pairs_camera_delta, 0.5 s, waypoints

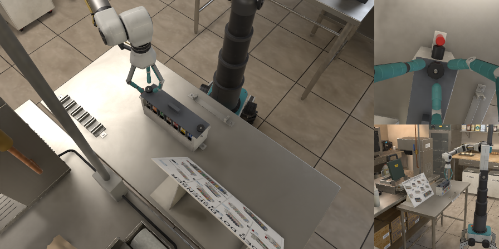R -140 -136 1050, -1 48 88, 86 -45 25, 38, tips 0 -26 199, 22 13 200, -22 13 200. Base. Camera 998, 1 -48 -88

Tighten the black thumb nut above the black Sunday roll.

position x=+0 y=+0 z=-1 rotation rx=+0.4 ry=-15.2 rz=-28.1 grip=-1 thumb thumb_x=+0 thumb_y=-1 thumb_z=+0 index index_x=+0 index_y=+0 index_z=+0 middle middle_x=+0 middle_y=+0 middle_z=+0 | base forward=+1 left=+0 turn_left=+0.0
